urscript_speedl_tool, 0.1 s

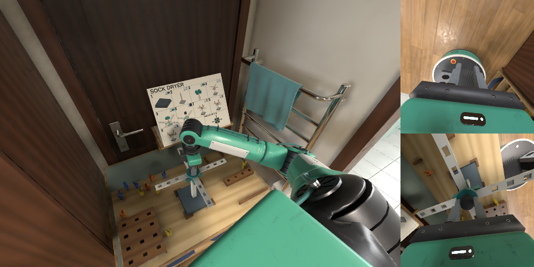R -32 602 452, -1 100 0, 25 1 -97, 31. L -290 952 -367, 0 100 0, -63 0 77, 30. Base. Head -38 42. Camera 1657, 0 66 75, 100 0 0

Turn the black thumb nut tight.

speedl(in_tool([0.000, 0.000, 0.000, 0.00, 0.00, 0.00]), a=5) # right
rq_move(154) # right
speedl(in_tool([0.000, 0.000, 0.000, 0.00, 0.00, 0.00]), a=5) # left
rq_move(186) # left
set_base([0.000, 0.000, 0.00])
set_head([0.00, 0.00])
